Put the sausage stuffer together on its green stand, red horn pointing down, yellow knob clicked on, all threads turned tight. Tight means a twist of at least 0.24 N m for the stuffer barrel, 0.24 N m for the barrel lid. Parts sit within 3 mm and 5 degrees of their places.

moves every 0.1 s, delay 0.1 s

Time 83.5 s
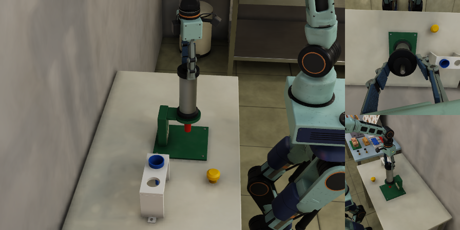C538 R508701577500600501522501402073e590600577

R500500500500458500500
R500501500500452500500e501500505
R500500499500450500500
R500500500500449500500
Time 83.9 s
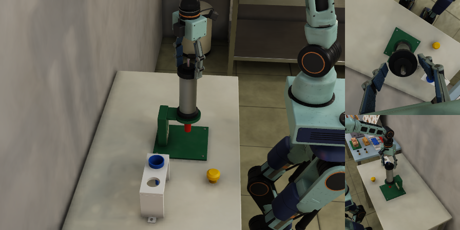C538 R508701577500600501569501428083e590600578

R500500500500449500500
R500500500500450499500
R500500500500456499500
R500500500500467500483
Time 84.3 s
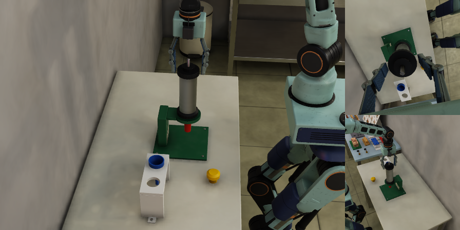C538 R508701577500600501600500496083e590600579

R500500500500487500500
R500500500500509500500
R501500500500527500500
R501500500500539500500
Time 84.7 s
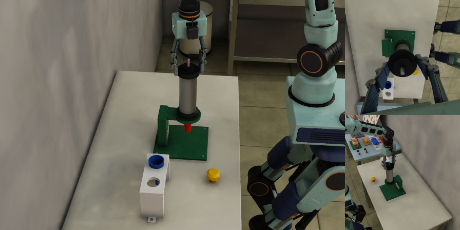C538 R508701577500600501598500518071e590600579

R500501500500543500493
R500501500500544500500
R500501500500544500504
R500501500500543500500e501500501
